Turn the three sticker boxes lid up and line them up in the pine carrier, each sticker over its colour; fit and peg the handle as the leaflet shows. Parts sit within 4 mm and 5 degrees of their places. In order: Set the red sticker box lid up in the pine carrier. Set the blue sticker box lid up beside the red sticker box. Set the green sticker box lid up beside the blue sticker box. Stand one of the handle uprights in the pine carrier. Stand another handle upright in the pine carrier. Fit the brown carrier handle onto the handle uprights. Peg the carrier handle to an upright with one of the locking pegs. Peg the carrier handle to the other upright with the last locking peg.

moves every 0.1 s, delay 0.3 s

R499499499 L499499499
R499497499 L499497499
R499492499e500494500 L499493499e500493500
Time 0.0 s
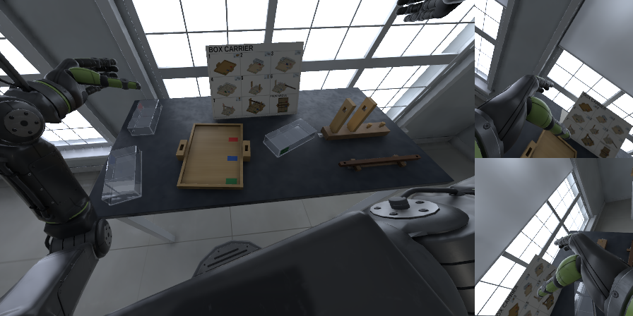C554 R569516360456537582590511543096t515488623i521606624m504606625r487607622l472604602e619543281 L426550346563533570572508431096t515512623i521394624m504394625r487393622l472396602e406607266

R499485499e500488501 L499486499e501487499
R499479499e500482501 L499480499e501481499
R499475499e500475498 L500475499e500477502
R499471499e500470496 L500472499e499474504
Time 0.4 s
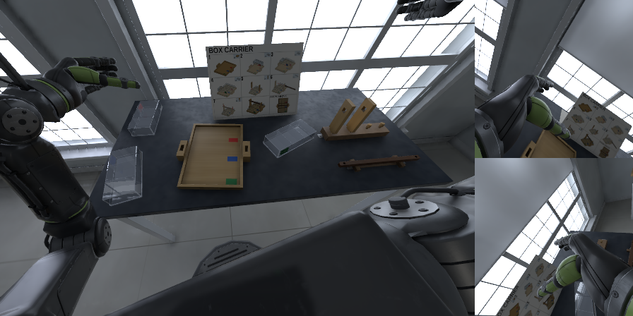C554 R569516360456537582590511543096t515488623i521606624m504606625r487607622l472604602e619543280 L426550346563533570572508431096t515512623i521394624m504394625r487393622l472396602e406607266

R499474498e500475498 L499475499e499476502
R499477498e500480500 L499478499e500479500
R499479499e500481501 L499479499e500480499
R499477499e500478500 L499477499e500478500
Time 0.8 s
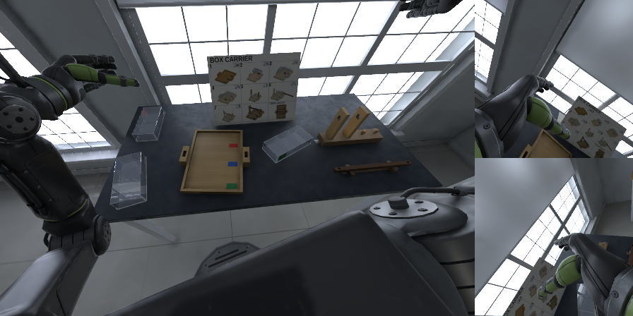C554 R569515360456537582590511543096t515488623i521606624m504606625r487607622l472604602e619542279 L426548346563533570572508431096t515512623i521394624m504394625r487393622l472396602e406607267

R499477499e500479501 L499477498e500479500
R499478499e500481501 L499479498e501480500
R499478498e500481501 L500479498e501480500
R499478498e500481501 L500479499e500480500
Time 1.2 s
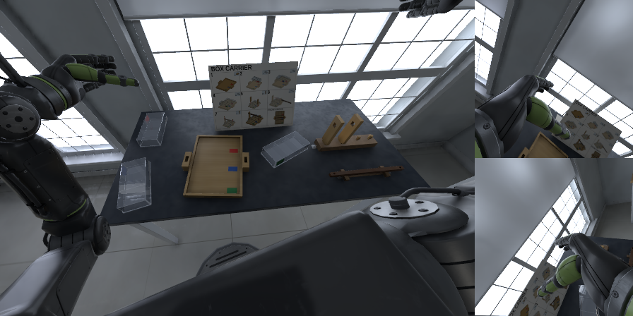C554 R569515360456537582590511543096t515488623i521606624m504606625r487607622l472604602e619542279 L426548346563533570572508431096t515512623i521394624m504394625r487393622l472396602e406607267

R499479498e500481501 L500479499e500480500
R499480499e500482501 L499480499e500480499
R499482498e500486503 L499482498e501482497
R499488498e500493505 L499488498e501488496
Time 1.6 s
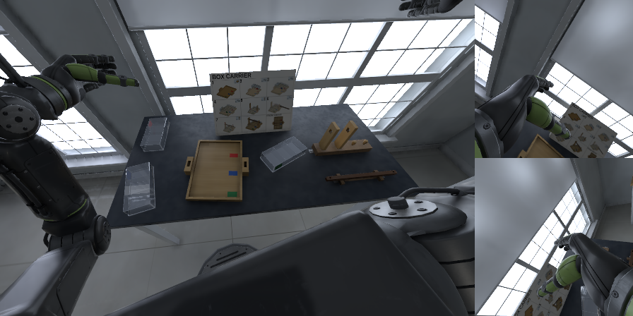C554 R569515360456537582590511543096t515488623i521606624m504606625r487607622l472604602e619542279 L426548346563533570572508431096t515512623i521394624m504394625r487393622l472396602e406607267

hold
hold
hold
hold
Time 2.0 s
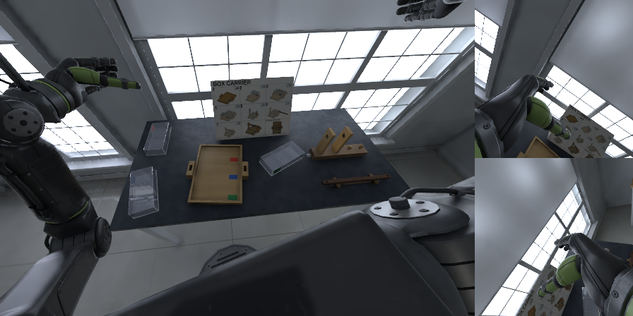C554 R569517360456537582590511543096t515488623i521606624m504606625r487607622l472604602e619543280 L426550346563533570572508431096t515512623i521394624m504394625r487393622l472396602e406607266

hold
hold
Lt500504499i500495498m500498499
Lt498512494i500491495m500491495r500495497l500498498
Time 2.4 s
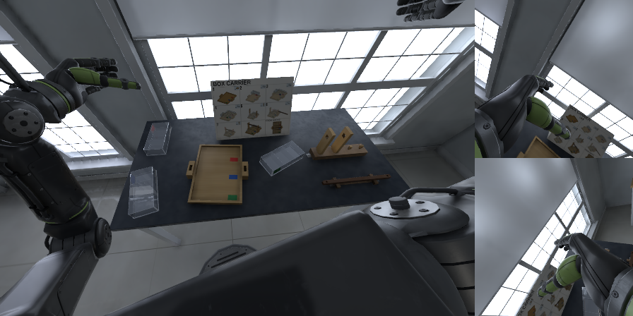C554 R569516360456537582590511543096t515488623i521606624m504606625r487607622l472604602e619543280 L426550346563533570572508431096t515512623i521394624m504394625r487393622l472396602e406607266

Lt501519489i500480487m500483489r500487492l499491494
Lt501518486i500481485m500482487r500483489l499487490
Lt502513489i500486488m500489491r500483488l497481483
Lt500506494i500493493m500491493l498487487
Lt499503497m500495496r500493494
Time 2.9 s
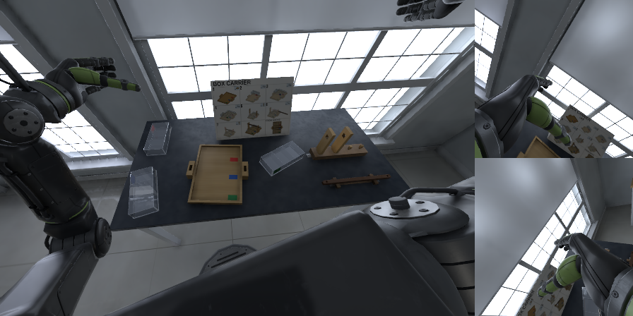C554 R569517360456537582590511543096t515488623i521606624m504606625r487607622l472604602e619543280 L426550346563533570572508431096t514524617i521385620m504385620r487388618l472394601e406607265

Lr500497497l500497496
hold
Rt500496499i500505498m500502499r500501500
R499498498t500488495i500514493m500509495r500506497l500502498
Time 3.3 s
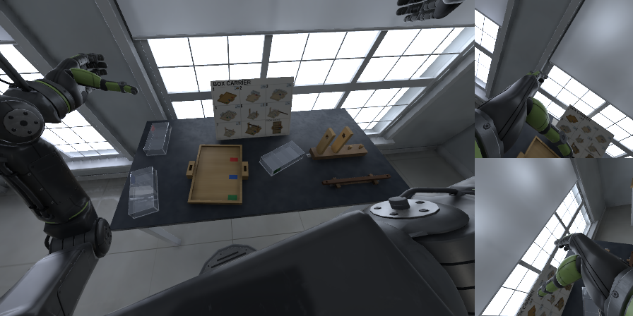C554 R569516360456537582590511543096t515488623i521606624m504606625r487607622l472604602e619543280 L426550346563533570572508431096t516536607i521370607m504370609r487371606l469376585e406607266

Rt499482489i500518489m500513491r500514492l499509494
Rt499481486i500515488m500520485r500516489l499513490
Rt504487488i500514488r500516487l497519483
Rt501494493i500508491m500510492l498513487
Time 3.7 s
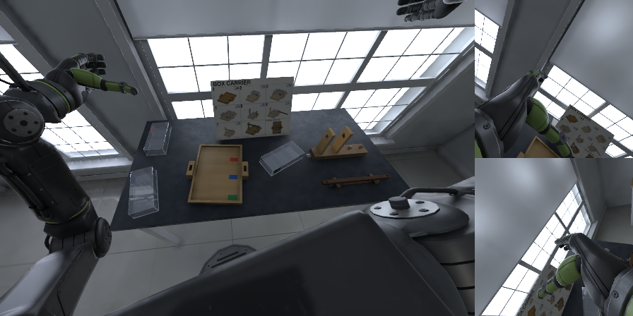C554 R569516360456537582590511543096t515483621i521611622m504609624r487609621l472605602e619543280 L426550346563533570572508431096t515537606i521370607m504370608r487369605l470376585e406607265

Rr500507494
Rt498499499l500503496
B501501498
B504507488
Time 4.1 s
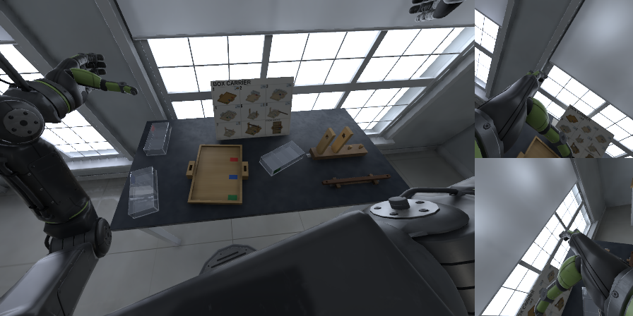C554 R569516360456537582590511543096t517465607i521628609m504629609r487628607l470622587e619543280 L426550346563533570572508431096t515537606i521370607m504370608r487369605l470376585e406607266

B509517471
B515527454
B520534444
B521536441
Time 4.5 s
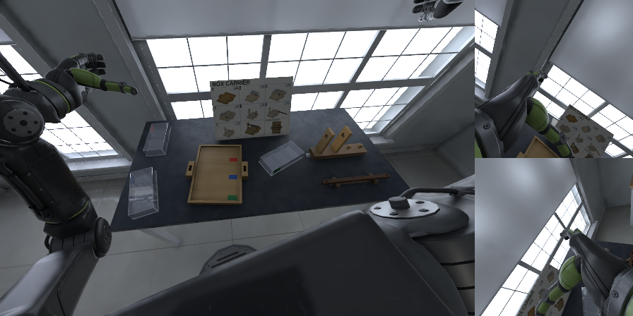C554 R569517360456537582590512543096t515464606i521630607m504630608r487631605l470624585e618543280 L426550346563533570572508431096t515537606i521370607m504370608r487369605l470376585e405607266

B519532447
B514523460
B507512478
hold
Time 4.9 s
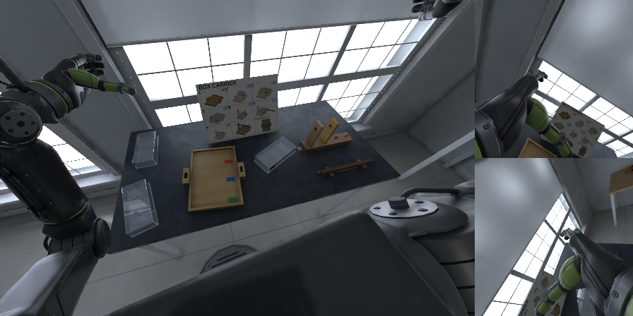C554 R569516359456537582590511543096t515464606i521630607m504630608r487631604l470624585e619542279 L426550346563533570572508431096t515537606i521370607m504370608r487369605l470376585e406607268

hold
hold
hold
hold
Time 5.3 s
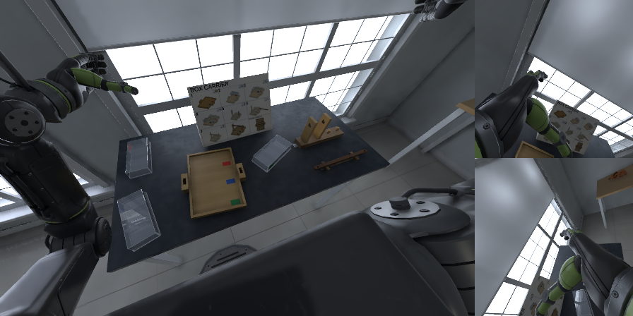C554 R570516359456537582590511543096t515464606i521630607m504630608r487631604l470624585e621544280 L427550345564533570572508431096t515537606i521370607m504370608r487369605l470376585e408607265

R496498499t500501501i500499501m500499501r500499501l500501499 L489511500498497500500t500495505i500506505m500505505r500506505l501503504
L485522500496493500500
L483532501494489501500m500505504
L482538502493486501500t500498501i500501501m500502500
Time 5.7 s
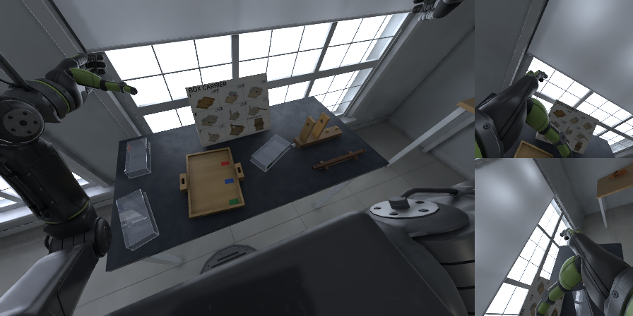C554 R569516360456537582590511543096t515464606i521630607m504630608r487631604l470624585e619543280 L426550346563533570572508431096t515537606i521370607m504370608r487369605l470376585e406607266

L480542502492485501500t500493504i500505503m500503501
L479543503491485501500t500499501i500501500m500501500
L479543503491485501500t500495503i500504502m500502502
L479542503491485502500t500503499i500498499m500499500
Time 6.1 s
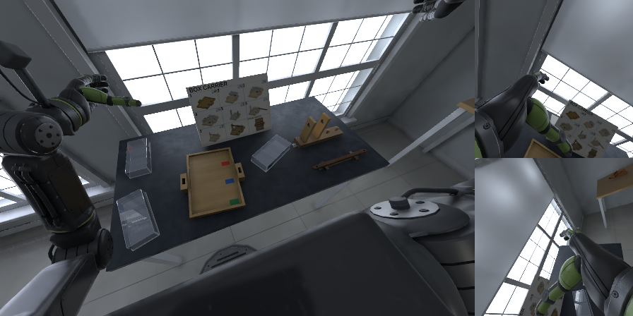C554 R569516359456537582590511543096t515464607i521629608m504629609r487630605l470624584e619543280 L419563347552540576581504442096t515532611i521376612m504375613r487375609l471380589e407612259

L480542503491485502500i500498499e507509490
L480542504492485501500t500503498e507508492
L480542504492485501500e509507494
L480542504491485502500e507505497
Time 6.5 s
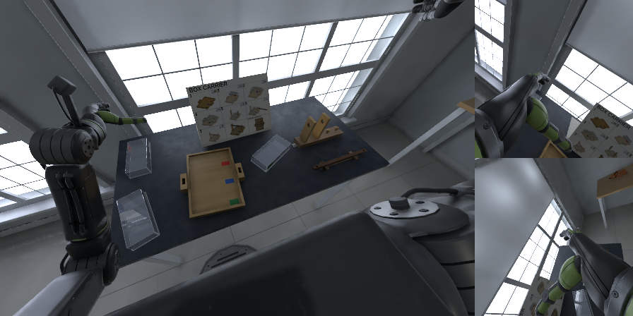C554 R569516359456537582590511543096t515464607i521629608m504629609r487630605l470624584e619543280 L409583349534551579592499461096t515528614i521379613m504377614r487375610l471380589e411618253

L480542504491485502500e497500498
L479543504492484501500e497498500
L479542504492484501500e504499504
L480542505491485502500e502497508
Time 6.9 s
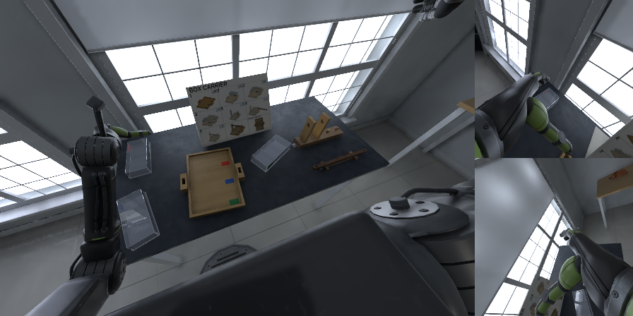C554 R569516359456537582590511543096t515464607i521629608m504629609r487630605l470624584e619543280 L400602351515562577599497483096t515531612i521376612m504376613r487375610l471380589e414621251

L480542505491485502500e497494511
L479541505492485501500e495490513
L479542504492485501500e497489517
L479541504492486502500e504489520
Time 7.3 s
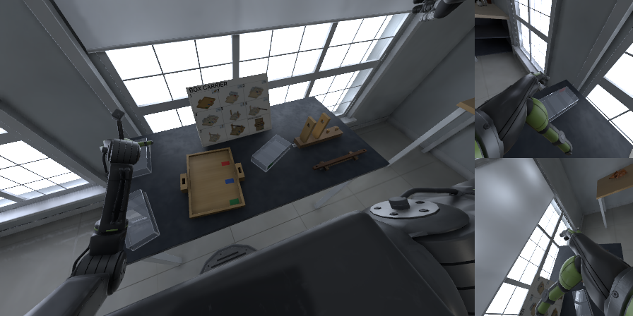C554 R569516359456537582590511543096t515464607i521629608m504629609r487630605l470624584e619543280 L391622353497571570600499506096t515531612i521376612m504376613r487375610l471380589e413620252

L482534503493488501500e509491520
L487524502495491501500e508491518
L493513501497495500500
L497503499499498500500
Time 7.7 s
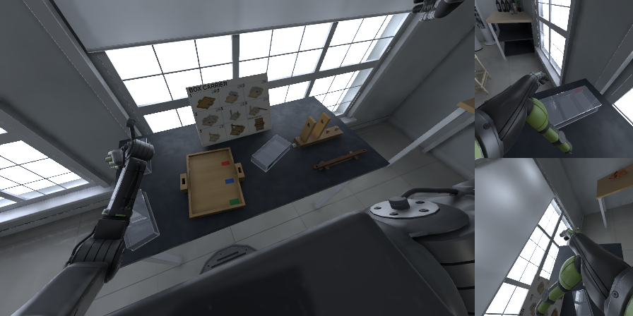C554 R569516359456537582590511543096t515464607i521629608m504629609r487630605l470624584e619543280 L381641355480579558596503528096t515531612i521376612m504376613r487375610l471380589e413616259

hold
hold
hold
hold
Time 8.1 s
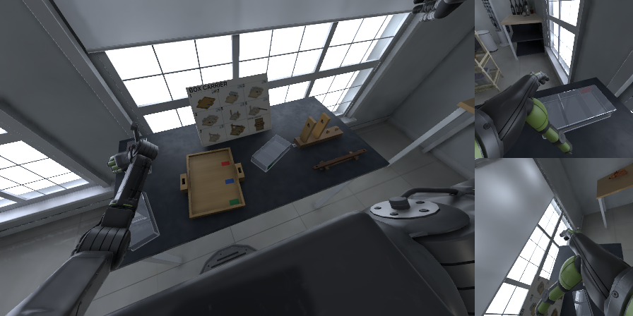C554 R569516359456537582590511543096t515464607i521629608m504629609r487630605l470624584e619543280 L377648355475582552593505537096t515531612i521376612m504376613r487375610l471380589e415614263

hold
L500499499
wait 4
R499498498
R499497497 L500498498
hold
hold
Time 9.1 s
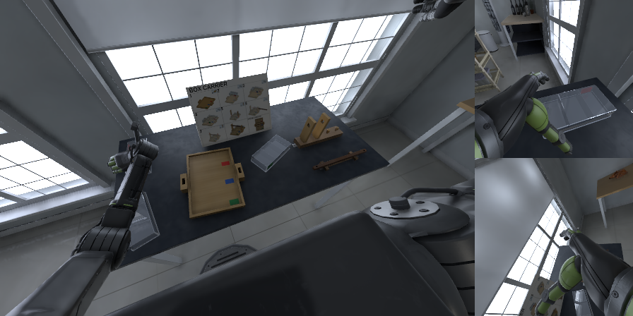C554 R569516359456537582590511543096t515464607i521629608m504629609r487630605l470624584e619543280 L377648355475582552593505537096t515531612i521376612m504376613r487375610l471380589e415614263

hold
R499499498 L497505499t500498502i500503503m500503503r500504503l501504504
L495511500500499500500t500496503i500504504m500505504r500505504l501505505
L493515503i500505504m500505504r500505504l501505505
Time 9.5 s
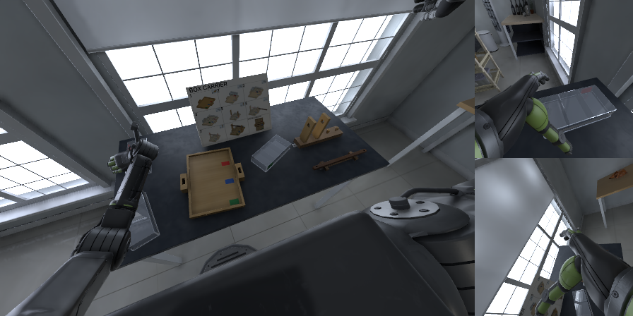C554 R569516359456537582590511543096t515464607i521629608m504629609r487630605l470624584e619543280 L377648355475582552593505537096t515531612i521376612m504376613r487375610l471380589e415614263

L493516506t500497502i500507505m500505504r500505504l500505504
L493516508t500498501i500507504m500505503r500505504l500505504
L494515509t500498501i500507504m500506503r500506504l500505504
L496512507t500497502i500506504m500506504r500506503l500505504
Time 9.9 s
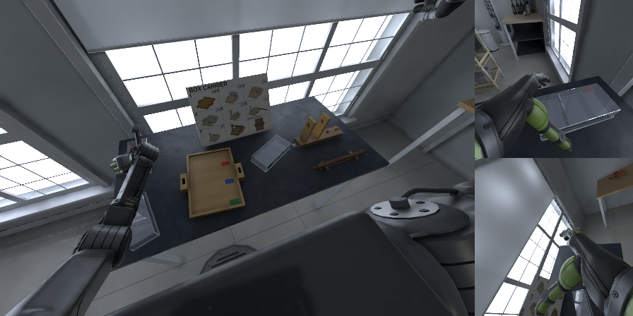C554 R569516359456537582590511543096t515464607i521629608m504629609r487630605l470624584e619543280 L375654356475582551593505537096t515527615i521382617m504381618r487381614l472386595e416613265

L497509505t500496502r500506503
L498505502t500495503i500507503m500505503r500505503l500499499
L500503501t500495503i500508503m500506503r500504503l499499499
Lm500506502r500505502
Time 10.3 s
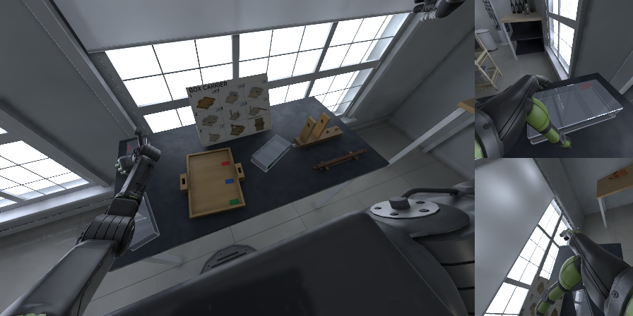C554 R569516359456537582590511543096t515464607i521629608m504629609r487630605l470624584e619543280 L373659360474582551593506537096t515523617i521389622m504388623r487388619l473390599e418609270

Lt500494503m500505501r500506501
Lt500494503i500507501m500505500r500506500
Lm500505500r500504500
Lt500500499i500505500m500505500r500504500
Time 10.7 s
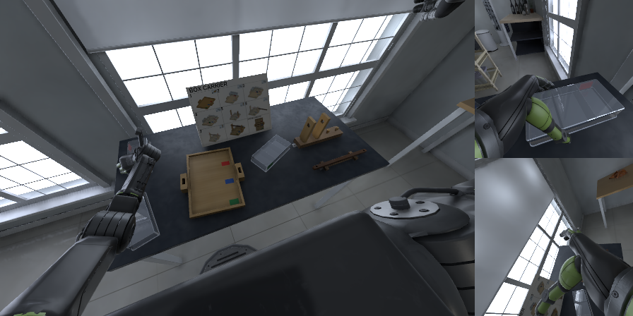C554 R569516359456537582590511543096t515464607i521629608m504629609r487630605l470624584e619543280 L372660361474582551593506537096t515518620i521397625m504394625r488394622l473390598e418608271

Lt500499500i500503500m500505500r500505500
Li500504500m500505500
Li500504500m500505500r500505500
Li500499500m500505500r500505500
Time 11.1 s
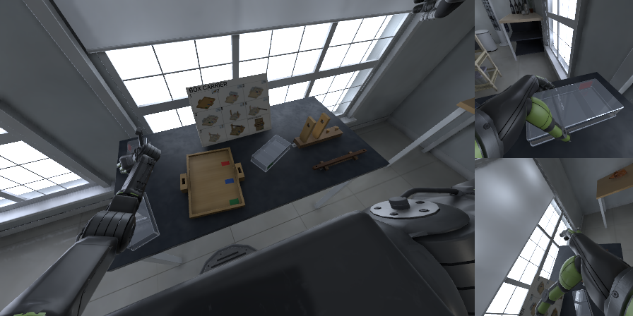C554 R569516359456537582590511543096t515464607i521629608m504629609r487630605l470624584e619543280 L372660361474582551593506537096t515516621i521404626m504401625r488400622l473390598e418608271

Lm500505500r499505500
Lt500497501i500501500m499500500r499505500l499504503
Lt499484504i500508501m500503500r500502500l499506504
Lt500471505i500515501m500507500r500503500
Lt500462504i500520500m501511499r500506500
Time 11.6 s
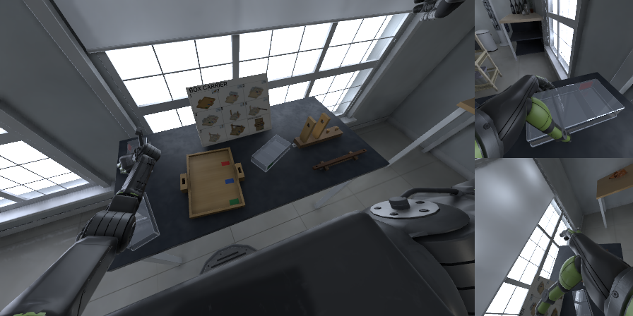C554 R569516359456537582590511543096t515464607i521629608m504629609r487630605l470624584e619543280 L372660361474582551593506537095t516516621i521405626m504406625r487407621l473391599e418608271

L500501498t499465503m500512499l498501501
R496499499502497499500 L500494498
R493499500505494498500 L500487498501499499500t498467503i499521500r501508501l499502502
R490499501507492497500 L502478499502499497500l500504503
R489499501508490497500 L505475500502499495500
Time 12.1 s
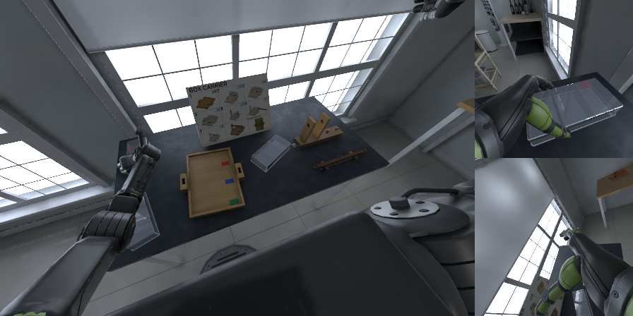C554 R569516359456537582589511543096t515464607i521629608m504629609r487630605l470624584e619543280 L373660360474582551593506537091t517511623i521406625m504406625r487406621l473392600e418608271

R488499501509489497500 L507478501502498492500t496467503r501506500
R487501502509488497500 L508485502503497490500
R486501502509489496500 L511489503503497488500
R487501501509490496500 L513492503503497486500t494467503m501512500l501502501
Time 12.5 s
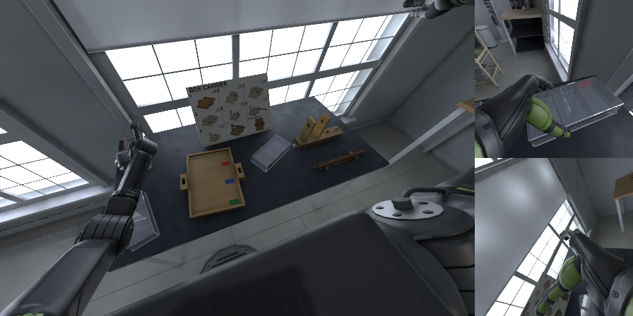C554 R565516360446531579583502556096t515464607i521629608m504629609r487630605l470624584e618555287 L374652361478583552592500538091t518511623i520405625m503406625r487406622l472394601e417609269

R487501500508490497500 L514493503504497485500
R486502500508490497500 L515494503504497484500
R486502500508490497500 L516493503504497484500t494467503r501506500l500501500
R486503500508490497500 L517492503504497484500e501496505
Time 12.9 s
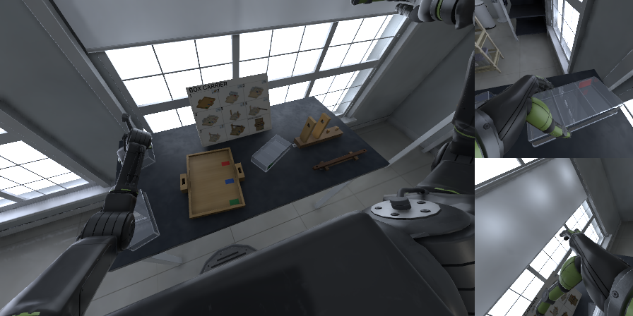C554 R559517361436524573573490568096t515464607i521629608m504629609r487630605l470624584e612570294 L380648362491583555589481542091t517512623i520406625m503406625r487406622l473394601e418608271

R486503500507491498500 L517491502503498483500
R485504500507491498500 L517490502502498483500
R485504499507491497500 L520489502502498483500
R484505499507491497500 L521487501502499483500i501521501l499499500
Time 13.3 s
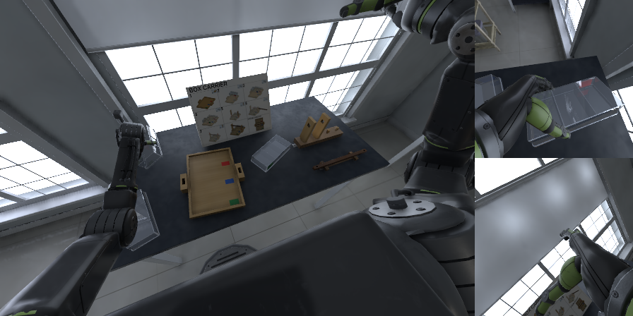C554 R553518361426520565561478576096t515464607i521629608m504629609r487630605l470624584e607580296 L388645364508580560579458545091t515512622i520406625m503406626r488406622l474394601e419607273

R480507499508490497500 L522484501502499483500
R475510498510488496500 L522483501501499483500
R471513497510487496500 L523482500501500483500e498493506
R469515497510487496500 L523481499500501483500t498468503i500521500m501513499l499499500e491493503
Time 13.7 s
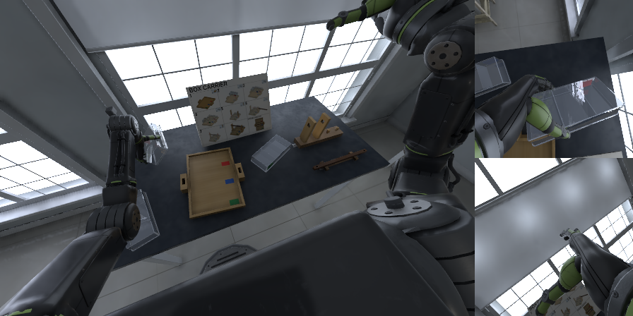C554 R544521362418516555547466581096t515464607i521629608m504629609r487630605l470624584e602590296 L399639366529572563562436545091t514512622i521406626m503406626r488406622l473393600e422605275

R467517496509488497500 L522479498500501483500e489492503
R466519494508489497500 L522478496500502483500e489492502
R466521493508490497500 L523476495499502483500t499468503l499501501e489491502
R466523493507491497500 L523474494499503483500e489491502
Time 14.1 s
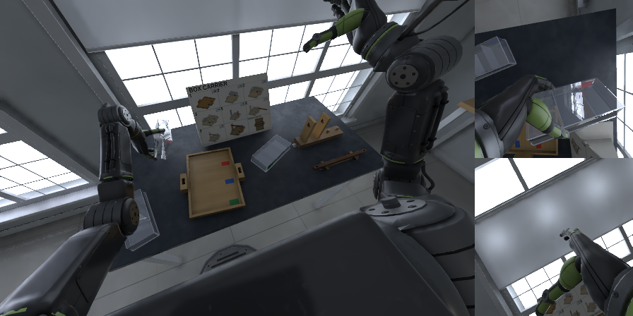C554 R533527361411515542531453583096t515464607i521629608m504629609r487630605l470624584e598597295 L409632367544564563547424545091t513512622i521406626m504406626r488405622l473392599e421602277

R466523493507492497500 L524472493499504483500e489491502
R465523492507492497500 L523470491498504483500e489491502
R465523492507491498500 L523468489498505482500e487490502
R465522493507491498500 L523466487498506482500e485489500
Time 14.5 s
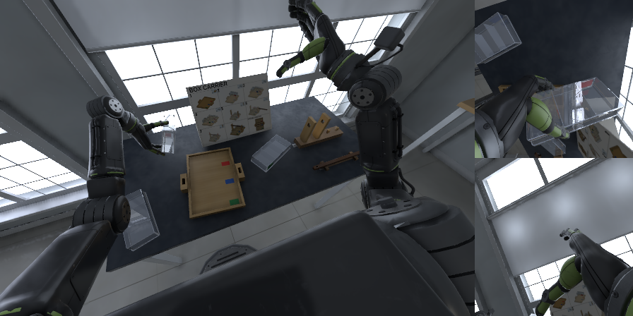C554 R518537358406515531517443580096t515464607i521629608m504629609r487630605l470624584e593604293 L420622365561551561527415545091t514511623i521406626m504406626r488405622l473392600e417600278

R465522493506491497500 L522463485497507482500t499469503i500522500r500508501e484487500
R465523492506491497500 L520463483496508483500e484487499
R465523492507492497500 L518465483497508484500e486488500
R465522493507492497500 L516467483497507485500t499469503r500506500e488490499
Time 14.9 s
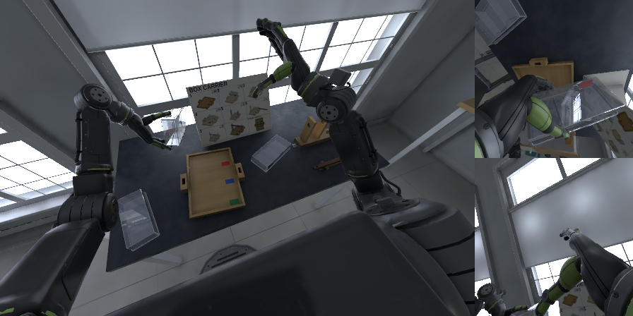C554 R501549355403517518503433575096t515464607i521629608m504629609r487630605l470624584e590609291 L432605360578533553505412547091t514511623i521406626m504406626r488405622l473392600e410595278

R465522492506491497500 L514467482497507486500e489490499
R465522492506491497500 L514467482497508487500i499522500l500499500e490489500
R469519493506492498500 L512470483498508488500e489489499
R474517495505494498500 L511473485498507489500e490490499
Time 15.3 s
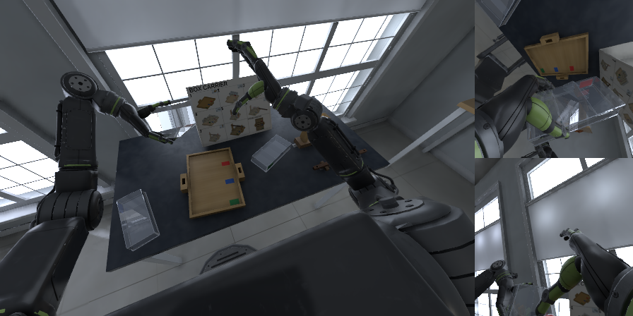C554 R488558352402519509492427568096t515464607i521629608m504629609r487630605l470624584e589607294 L440591354587519545493414551091t515511623i521406625m504406626r488406622l472392600e406591278

R479515496504495498500 L509475486498506490500e491491499
R479513494504495498500 L509477486498505491500e492492499
R481512494504495498500 L508480487498505492500e493492499
R488507495 L505487492499503495500
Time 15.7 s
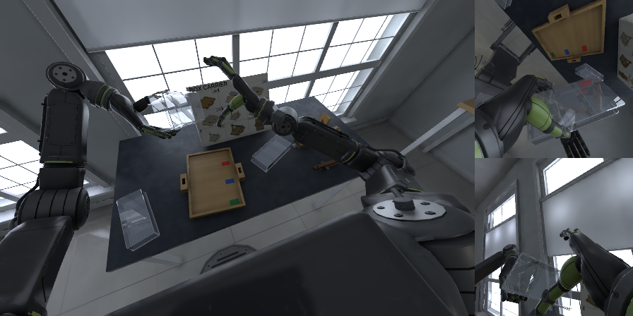C554 R475567350402522500483422561096t515464607i521629608m504629609r487630605l470624584e593593304 L445578347594505535484418555091t516511623i520406625m504406626r488406622l473393600e401587277

L501495497t497470503i500523500r500507501l500499499
hold
R500499498
hold
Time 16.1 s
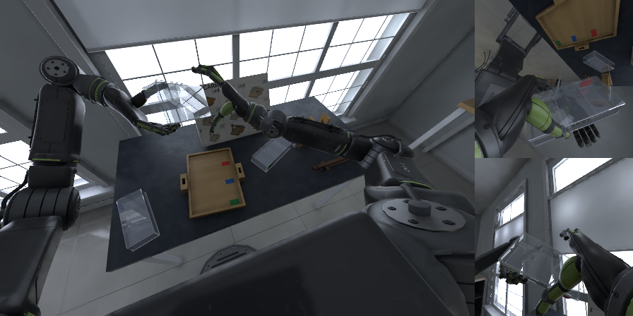C554 R469571349403524496478420556096t515464607i521629608m504629609r487630605l470624584e591586311 L448572343595497530480421558091t516511623i520406625m504406626r488406622l473393600e399584276

Lt496470503r501505500
R499499498
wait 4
L500498498r500506500l500497498
hold
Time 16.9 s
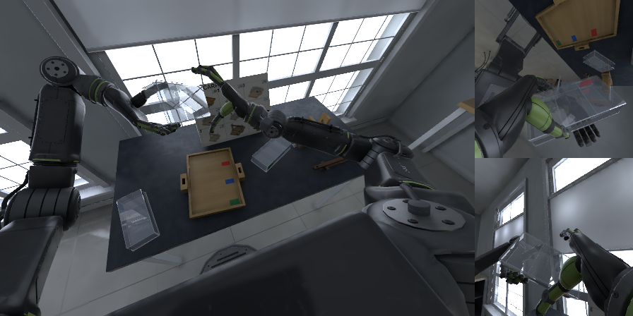C554 R469571349403524496478420556096t515464607i521629608m504629609r487630605l470624584e590587311 L448572343595497530480421558091t516511623i521406625m504406626r488406622l473393600e398585276

hold
Li500522500m501512499r500506500l499505503
hold
Ll499503502
R497499500499499500500t500502501i500497501r500498502l501498502 Li499523500m500513499r500507501l499498499
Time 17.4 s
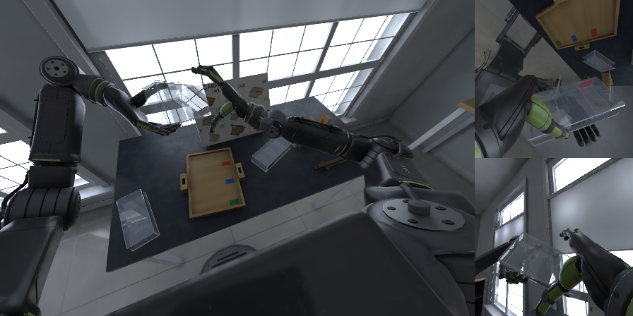C554 R469571349403524496478420556096t515464607i521629608m504629609r487630605l470624584e590587311 L448571343595497530480421558091t515511623i521406625m504405626r488405622l473391599e398585276

R493501503498498501500t500506504i500495503m500498501
R488502505497497502500t500502502i500498502m500499501l500499501
R484503504498497502500t500506505i500496503m500498501 Lt498471503r500506500l500501501
R481503501499498502500t500512507i500493504m500496502 Li500522500m500512499r500505500l500503502
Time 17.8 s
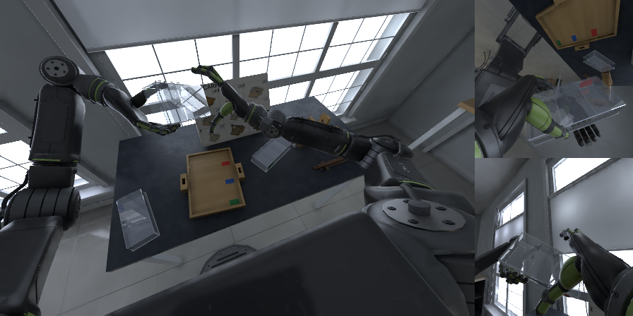C554 R469571349403524495478421557096t515465607i521628609m504629609r487629606l470624585e590586312 L448571343595497530480421558091t515511623i521406625m504405626r488405622l472394601e398585276

R480503498t500498499i500502499m500499501
R483502496t500494496i500505497
R487502497m500502500
R491500498
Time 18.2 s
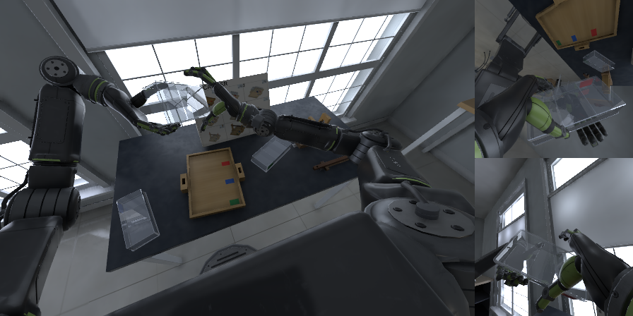C554 R463573351403521491478422558096t515473613i521622613m504627610r487628607l470623586e584586316 L448571343595497530480421558091t515511623i521406625m504405626r488405622l472393601e398585276

hold
hold
hold
R500499498
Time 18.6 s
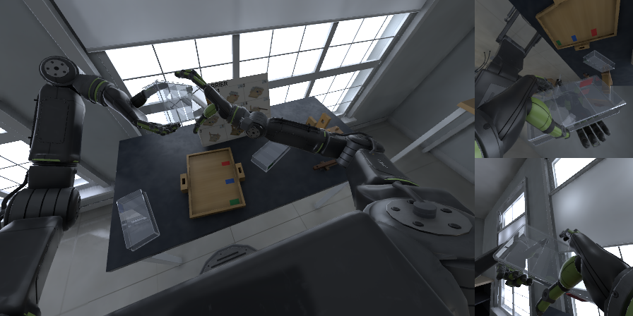C554 R457574350403520491478422558096t515467609i521627610m504627611r487628607l470623586e579590317 L448571343595497530480421558091t515511623i521406625m504405626r488405622l472394601e399585276

Li499523500r500506500
Rt500505504i500495504m500494504r500494504l501498503
hold
Ri500495504m500495504r500495504l501497503
Ri500495504m500496504r500496503l501496504
Rt500501501i500495504m500496504r500496503l501496504
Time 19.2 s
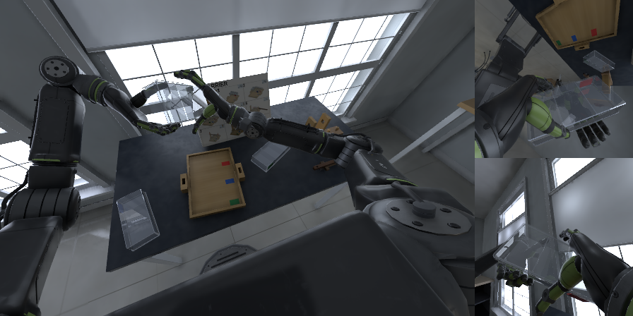C554 R456574350403521491478422558096t515468610i521626611m504626612r487627608l470623586e578591317 L448571343595497530480421558091t515511623i520406625m504405626r488406622l472394601e398585276

Rt500501501i500494504m500495504r500495503
Rt500496497i500494504m500494504r500496503l500497503
Ri500494504m500494504r500496503l500496504
Ri500495503m500494503r500496503l500501499
